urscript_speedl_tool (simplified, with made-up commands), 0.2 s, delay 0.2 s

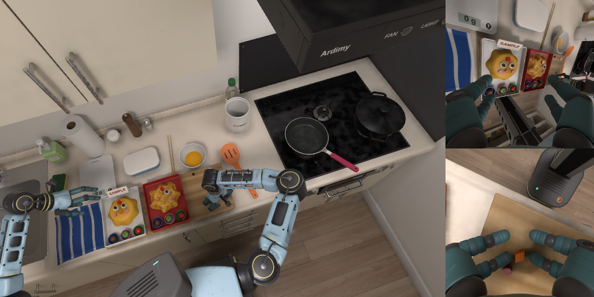R -75 1174 324, 9 99 -10, -74 0 -67, 24, tips 18 -20 109, 19 20 109, -19 20 108, -19 -20 108. L -560 951 267, 47 85 24, 75 -53 39, 86, tips 19 51 131, 19 -51 131, -19 -51 131, -19 51 131. Base. Camera 2061, -5 89 45, 100 5 0

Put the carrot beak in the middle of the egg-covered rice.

right: speedl(in_tool([0.000, 0.000, 0.000, 0.00, 0.00, 0.00]), a=5)
right: rq_move(222)
right: set_thumb([0.000, 0.026, 0.001])
right: set_index([0.000, -0.025, 0.001])
right: set_middle([0.000, -0.020, 0.002])
right: set_ring([0.000, 0.021, 0.002])
left: speedl(in_tool([0.000, 0.000, 0.000, 0.00, 0.00, 0.00]), a=5)
left: rq_move(58)
left: set_thumb([0.000, 0.000, 0.000])
left: set_index([0.000, 0.000, 0.000])
left: set_middle([0.000, 0.000, 0.000])
left: set_ring([0.000, 0.000, 0.000])
set_base([0.000, 0.000, 0.00])
